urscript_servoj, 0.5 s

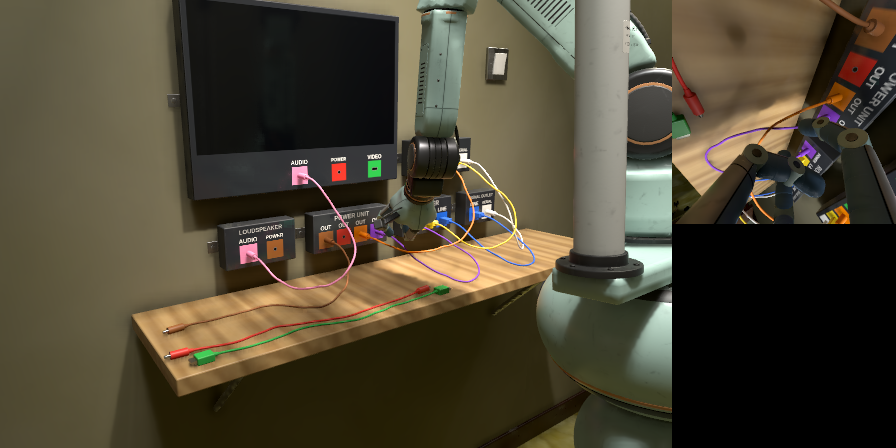R joints -26 33 140 54 -43 -5, 423 68 908, 62 -28 -73, 66 -31 69, 39, tips 0 28 102, 23 13 147, -23 13 147. Torso joints 312. Base. Camera -368 763 1171, 81 -54 -22, -56 -83 -1
servoj([-0.4595, 0.5733, 2.4455, 0.9481, -0.7591, -0.0789])
rq_move(186)
set_thumb([0.000, 0.028, 0.102])
set_index([0.023, 0.013, 0.147])
set_middle([-0.023, 0.013, 0.147])
set_torso([0.312])
set_base([0.000, 0.000, 0.0000])

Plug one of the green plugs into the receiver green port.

servoj([-0.5680, 0.6587, 2.3842, 1.3987, -0.7565, -0.0505])
set_thumb([0.000, 0.029, 0.102])
set_index([0.023, 0.013, 0.146])
